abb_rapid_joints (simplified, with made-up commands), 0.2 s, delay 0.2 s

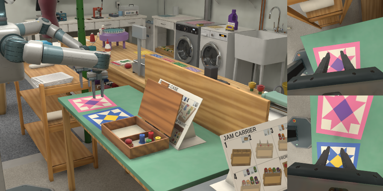R joints 78 12 -96 87 -101 81 -10, 599 15 115, -1 0 -100, 100 -6 -1, 45. L joints 92 43 -122 91 92 -60 -47, 628 319 96, -1 0 -100, 100 -7 -1, 45. Torso joints 812. Base. Camera -255 -2060 913, 47 81 -34, 87 -50 0
T_ROB_R: MoveAbsJ [77.9,12.4,-96.3,86.9,-101.3,80.7,-10.3], v10, fine, tool0;
T_ROB_R: g_MoveTo 44.6;
T_ROB_L: MoveAbsJ [92.3,42.9,-121.7,91.0,91.7,-59.9,-46.8], v10, fine, tool0;
T_ROB_L: g_MoveTo 44.8;
Set_torso [812.4];
Set_base [0.0,0.0,0.0];

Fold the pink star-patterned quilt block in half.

T_ROB_R: MoveAbsJ [75.9,2.3,-96.5,73.4,-102.0,79.2,-13.0], v300, fine, tool0;
T_ROB_L: MoveAbsJ [91.5,42.3,-121.5,89.5,91.5,-59.4,-47.6], v30, fine, tool0;
Set_base [-0.1,0.2,0.0];
